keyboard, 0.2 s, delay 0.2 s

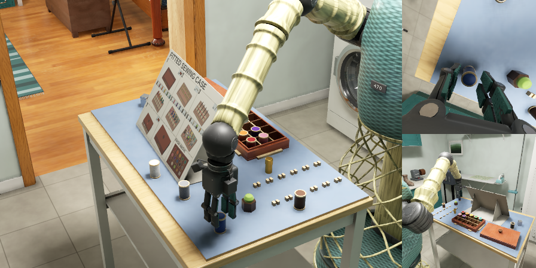R 26 964 1201, -1 100 1, 79 0 62, 46. Base. Camera 1032, -1 51 86, 100 3 0

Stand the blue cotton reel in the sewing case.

-
